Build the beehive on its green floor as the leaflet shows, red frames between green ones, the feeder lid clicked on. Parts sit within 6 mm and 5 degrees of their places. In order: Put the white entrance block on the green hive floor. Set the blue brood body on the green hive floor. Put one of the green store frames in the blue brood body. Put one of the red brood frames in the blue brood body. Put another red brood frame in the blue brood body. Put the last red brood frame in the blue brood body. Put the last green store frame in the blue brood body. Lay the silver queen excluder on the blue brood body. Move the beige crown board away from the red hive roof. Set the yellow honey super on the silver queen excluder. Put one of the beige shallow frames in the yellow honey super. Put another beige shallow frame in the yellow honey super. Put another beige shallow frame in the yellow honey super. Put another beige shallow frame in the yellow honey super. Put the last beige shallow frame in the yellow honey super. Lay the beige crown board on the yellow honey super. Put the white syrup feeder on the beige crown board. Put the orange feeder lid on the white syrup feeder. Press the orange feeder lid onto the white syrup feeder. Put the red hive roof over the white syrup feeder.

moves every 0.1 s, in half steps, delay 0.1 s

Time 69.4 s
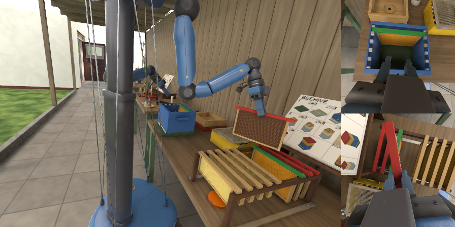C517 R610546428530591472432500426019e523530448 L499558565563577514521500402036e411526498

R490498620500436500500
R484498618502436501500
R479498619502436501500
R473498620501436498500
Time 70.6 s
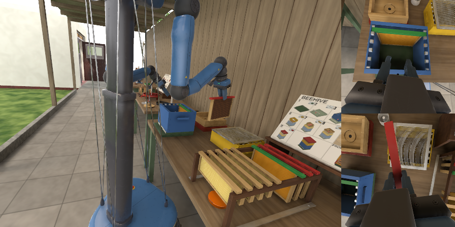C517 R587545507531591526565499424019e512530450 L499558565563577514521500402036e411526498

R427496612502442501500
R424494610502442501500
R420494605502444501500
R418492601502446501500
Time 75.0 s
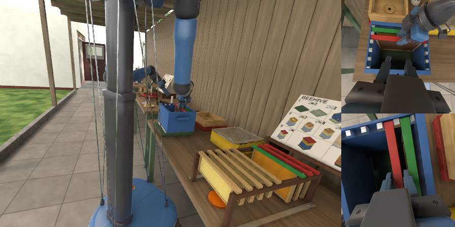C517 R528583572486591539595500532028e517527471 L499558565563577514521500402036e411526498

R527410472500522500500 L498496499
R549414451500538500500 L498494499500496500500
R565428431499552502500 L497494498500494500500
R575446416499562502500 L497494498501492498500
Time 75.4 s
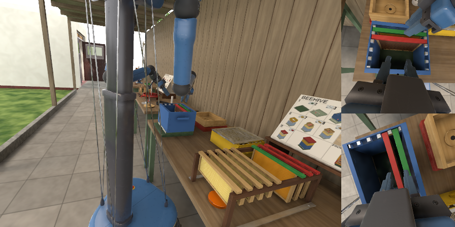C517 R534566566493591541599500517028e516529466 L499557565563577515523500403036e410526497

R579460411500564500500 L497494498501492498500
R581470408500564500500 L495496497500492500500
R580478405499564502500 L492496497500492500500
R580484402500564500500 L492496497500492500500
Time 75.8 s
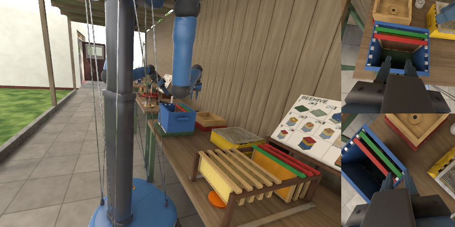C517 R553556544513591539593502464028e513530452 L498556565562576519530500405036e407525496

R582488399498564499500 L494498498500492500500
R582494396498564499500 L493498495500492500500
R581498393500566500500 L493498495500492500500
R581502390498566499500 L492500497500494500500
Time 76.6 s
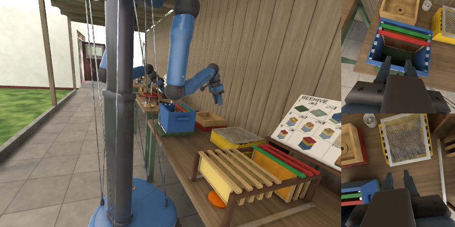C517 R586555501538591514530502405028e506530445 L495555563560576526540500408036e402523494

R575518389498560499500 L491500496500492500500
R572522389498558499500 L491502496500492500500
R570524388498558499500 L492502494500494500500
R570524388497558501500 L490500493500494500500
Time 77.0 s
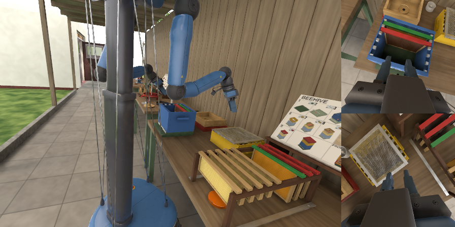C517 R604559473540591493479502402028e511530449 L492556562558576530546500411036e398521492

R569526390497556501500 L489500495500492500500
R567530389498556499500 L489502495500492500500
R566532390498554499500 L490504493500494500500
R565534392498552499500 L490504493500494500500
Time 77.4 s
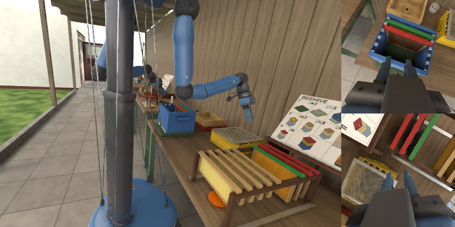C517 R617564452534591479445501417028e520530451 L490556561556576532550500413036e396520492

R563536391500552500500 L489502495500492500500
R561538391499550502500 L489502495500492500500
R558540394497548501500 L488504492499494502500
R551536409498542499500 L490504493499496502500
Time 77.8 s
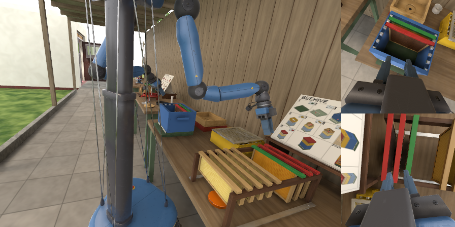C517 R632574425521592466415500448028e542525447 L488557559554576536555500417036e391518491

R540530428500532500500 L493504495500496500500
R525520454500520500500 L494504498
R509508480
R502500497498502499500
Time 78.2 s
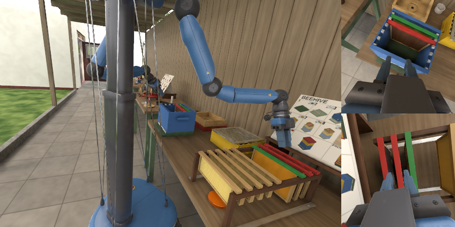C517 R639579412513592462406500466028e552521444 L486558558553576537557500418036e390517491

hold
hold
R500524500500500500505
R500550500
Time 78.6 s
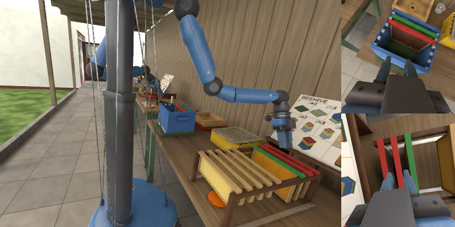C517 R640579412514591461406500467028e552520444 L486558559553576537557500418036e390517491

R500558500
R500554500
R499544502
R499532502
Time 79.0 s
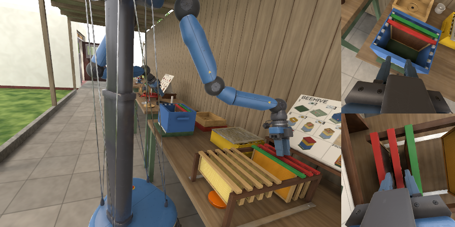C517 R640591412513591461406500467033e554519444 L486558558553576537557500418036e390517491

R500518500
hold
hold
hold
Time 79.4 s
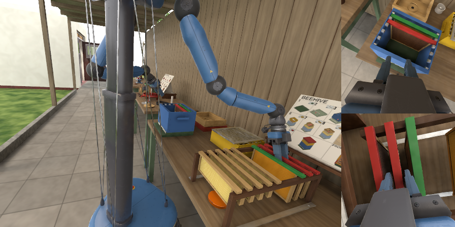C517 R640596412513591461406500467033e556519444 L486558558553576537557500418036e390517491

R500500500500500500467
hold
hold
hold
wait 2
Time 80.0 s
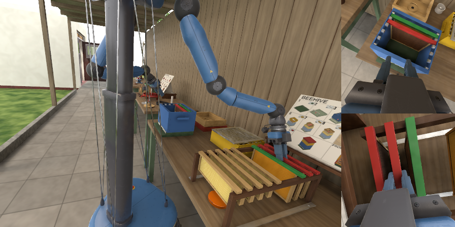C517 R640596412513591461406500467019e556519444 L486558558553576537557500418036e390517491

R500494500
R500474500
R500446500
R497414501
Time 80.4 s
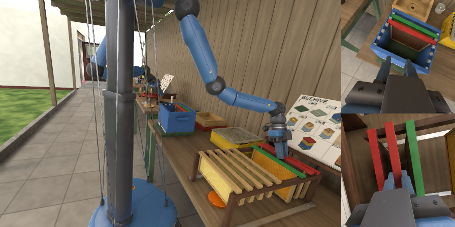C517 R640592412513591461406500467019e555519444 L486558558553576537557500418036e390517491

R498390499
R500380500
R500380500500500500500
R501386503500498500500
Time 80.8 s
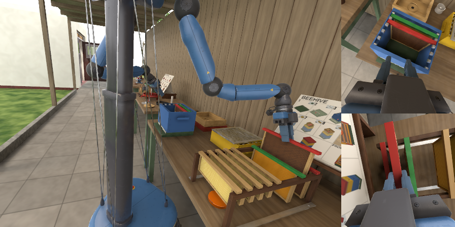C517 R639568412514591462406500467019e552521444 L486558558553576537557500418036e390517491

R495398511500494500500
R482422544500478500500
R466448577500460500500
R449468601499446502500
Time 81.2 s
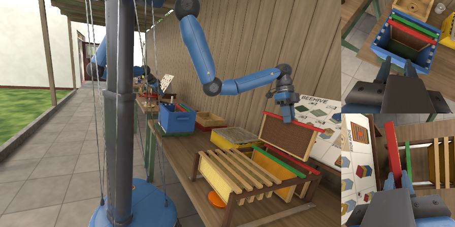C517 R636547421520591465413501451019e549522447 L486558558553576537557500418036e390517491

R440480614499438502500
R436488617500436500500
R435494615500436500500
R432498616500436500500
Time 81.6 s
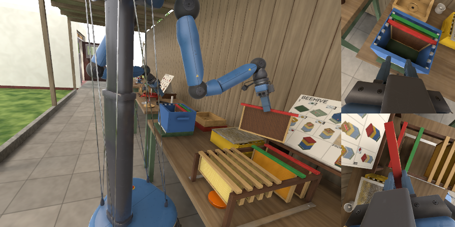C517 R622544446534591477445500417019e531528451 L486558559553576537557500418036e390517491

R430500615502436501500
R429500614502436501500
R426498614500436500500
R423498615500436500500
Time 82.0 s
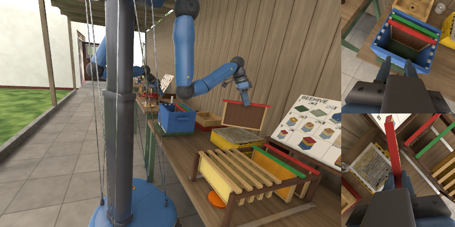C517 R608544468540591493484500401019e520530451 L486558558553576537557500418036e390517491

R419500614502436501500
R417500613502436501500
R418500611502436501500
R417498610502438501500
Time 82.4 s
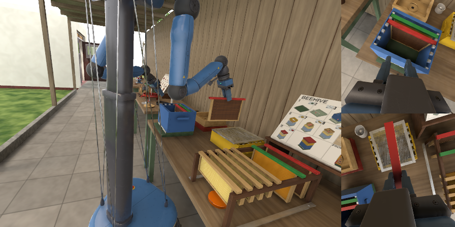C517 R590543493539591513532500405019e510530448 L486558558553576537557500418036e390517491

R412498609500438500500
R410498608500436500500
R409498607502436501500
R408496604502438501500
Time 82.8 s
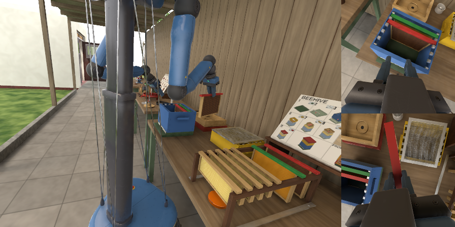C517 R568543519527591531576499435019e510530448 L486558558553576537557500418036e390517491

R407496603502440501500
R407494603502440501500
R403494601499440502500
R402492600499440502500
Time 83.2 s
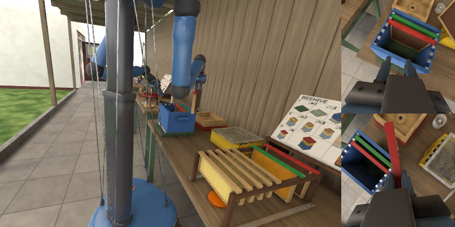C517 R551542539513591539595500469019e513530453 L486558558553576537557500418036e390517491

R401492597502440501500
R401492594502442501500
R404490589502444501500
R421490572502456501500
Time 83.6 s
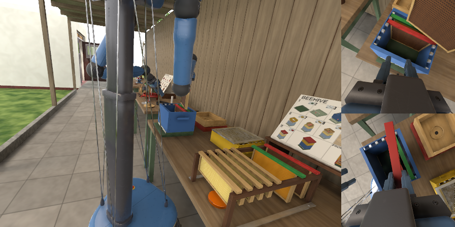C517 R529540560495591540599500513019e516528467 L486558559553576537557500418036e390517491

R440492551500468500500
R466494528500482500500
hold
hold
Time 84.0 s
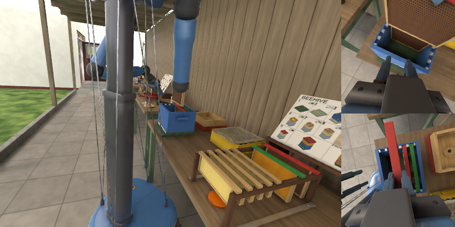C517 R518539569487591538595500533019e516526478 L486558559553576537557500418036e390517491

hold
hold
R502528501502500501500
R503560502
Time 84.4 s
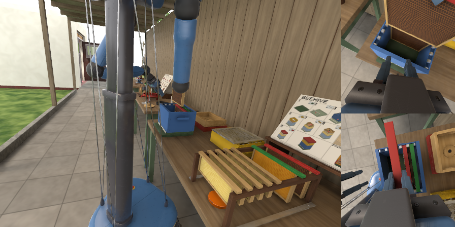C517 R519540569487591539595500533019e516526478 L486558558553576537557500418036e390517491

R503584502502500501500
R502594501
R500600500503500499500
R498598499
